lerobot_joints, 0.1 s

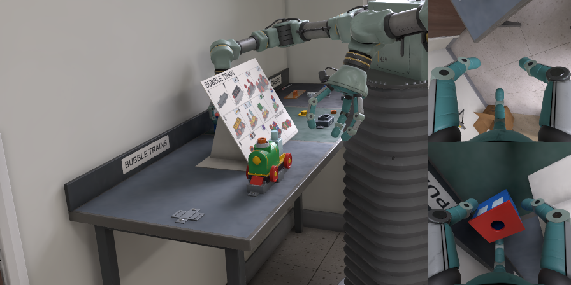R joints 73 69 -81 86 -126 100 85, 467 -497 51, 0 0 -100, 15 99 0, 81, tips 0 -49 147, 42 25 147, -42 24 146. L joints 125 60 -124 134 -132 86 -84, 457 299 200, 45 8 -89, -62 -69 -37, 73, tips 0 45 147, 39 -22 146, -39 -22 147. Torso joints 342. Base. Camera 1044 1418 566, -25 -92 -29, -96 29 -7
{"right_j1.pos": 73.2, "right_j2.pos": 69.3, "right_j3.pos": -80.8, "right_j4.pos": 86.2, "right_j5.pos": -126.3, "right_j6.pos": 99.7, "right_j7.pos": 84.7, "right_grip.pos": 57, "right_thumb_x.pos": 0.0, "right_thumb_y.pos": -48.5, "right_thumb_z.pos": 146.7, "right_index_x.pos": 42.0, "right_index_y.pos": 24.6, "right_index_z.pos": 146.5, "right_middle_x.pos": -42.4, "right_middle_y.pos": 24.4, "right_middle_z.pos": 146.4, "left_j1.pos": 125.4, "left_j2.pos": 59.6, "left_j3.pos": -124.2, "left_j4.pos": 133.9, "left_j5.pos": -132.5, "left_j6.pos": 86.0, "left_j7.pos": -84.3, "left_grip.pos": 52, "left_thumb_x.pos": 0.0, "left_thumb_y.pos": 44.8, "left_thumb_z.pos": 146.8, "left_index_x.pos": 38.7, "left_index_y.pos": -22.2, "left_index_z.pos": 146.2, "left_middle_x.pos": -38.9, "left_middle_y.pos": -22.2, "left_middle_z.pos": 146.6, "t1.pos": 342.0, "forward.pos": 0.0, "left.pos": 0.0, "turn_left.pos": 0.0}

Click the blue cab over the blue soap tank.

{"right_j1.pos": 73.2, "right_j2.pos": 69.2, "right_j3.pos": -80.8, "right_j4.pos": 86.2, "right_j5.pos": -126.2, "right_j6.pos": 99.6, "right_j7.pos": 84.4, "right_grip.pos": 42, "right_thumb_x.pos": 0.0, "right_thumb_y.pos": -36.5, "right_thumb_z.pos": 146.7, "right_index_x.pos": 32.0, "right_index_y.pos": 18.6, "right_index_z.pos": 146.5, "right_middle_x.pos": -32.4, "right_middle_y.pos": 18.4, "right_middle_z.pos": 146.4, "left_j1.pos": 125.4, "left_j2.pos": 59.5, "left_j3.pos": -124.2, "left_j4.pos": 133.9, "left_j5.pos": -132.5, "left_j6.pos": 86.0, "left_j7.pos": -84.3, "left_grip.pos": 52, "left_thumb_x.pos": 0.0, "left_thumb_y.pos": 45.0, "left_thumb_z.pos": 146.8, "left_index_x.pos": 39.0, "left_index_y.pos": -22.3, "left_index_z.pos": 146.2, "left_middle_x.pos": -39.4, "left_middle_y.pos": -22.2, "left_middle_z.pos": 146.5, "t1.pos": 342.0, "forward.pos": 0.0, "left.pos": 0.0, "turn_left.pos": 0.0}
